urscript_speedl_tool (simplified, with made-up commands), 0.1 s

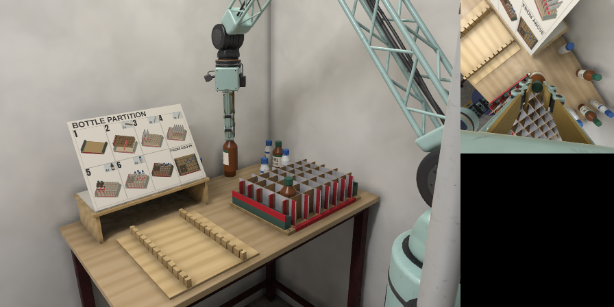R -14 342 1295, -2 100 2, 11 -1 99, 29. Camera 620, -1 31 95, 100 4 0

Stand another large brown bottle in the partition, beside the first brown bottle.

speedl(in_tool([-0.205, -0.085, -0.063, 0.00, 0.00, 0.00]), a=5)
rq_move(226)
